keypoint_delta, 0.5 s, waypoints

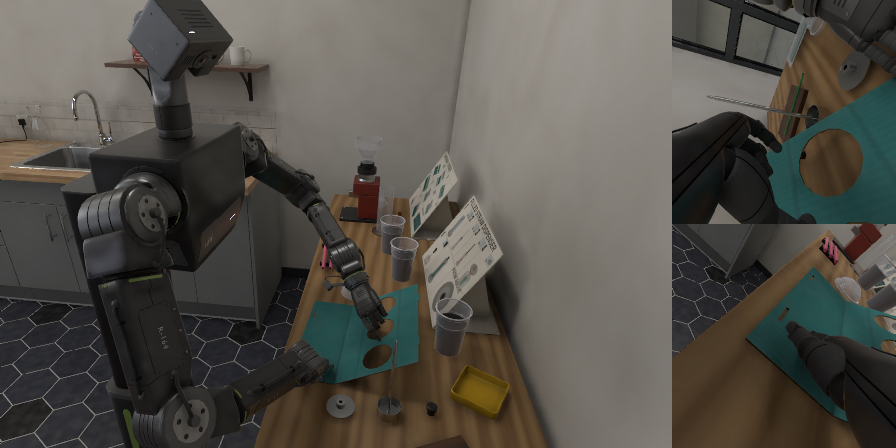R -46 815 753, 1 100 -3, 17 3 98, 26, tips 47 87 63, 22 121 82, 4 129 85, -15 122 81, -33 101 74. L 117 694 834, 51 85 -12, -4 16 99, 44, tips 12 -1 101, 13 -78 101, 5 -37 62, -9 -34 56, -18 -33 50. Base. Camera 808, 1 43 90, 100 -2 0

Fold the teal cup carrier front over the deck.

R502509503497498501492501471t500500500i500500499m499474520r500500500l500502497 L576451463412530496436525491t501500499i500500500m500500499r500501499l500500500 B500500500
